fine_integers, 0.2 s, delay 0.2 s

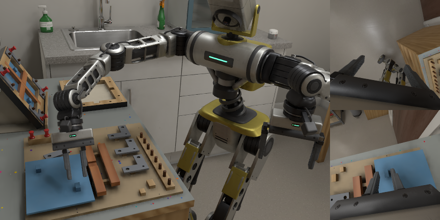R 649 -74 78, 23 47 -85, 90 -44 0, 31. L 329 370 204, 0 0 -100, 42 -91 0, 110. Base. Camera 1069 597 671, -68 -58 -45, -67 74 6
64923,-7395,7828,-23535,-14624,-6733,3101,32935,36951,20400,-30662,-6810,11,11000,0,0,0

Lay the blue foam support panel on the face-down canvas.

65017,-7454,5134,-23598,-14544,-6747,3101,32955,36944,20390,-30661,-6810,17,11000,-9,-4,2
